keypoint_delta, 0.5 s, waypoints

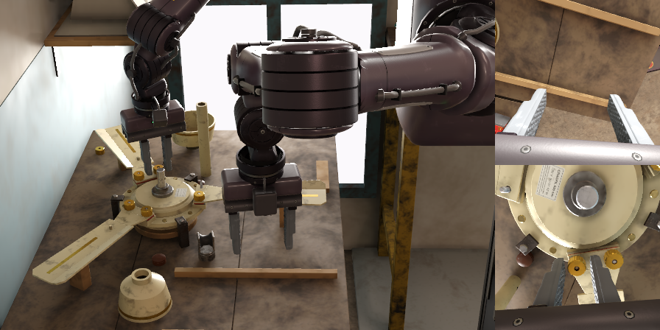R -196 782 1345, 0 100 0, -93 0 -37, 27. L 0 718 1000, 0 100 1, 99 0 12, 67. Base. Camera 861, -2 50 86, 100 3 0

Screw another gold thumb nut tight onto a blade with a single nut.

R500501500484499495517499506 L500500500500500500500500500 B500500500
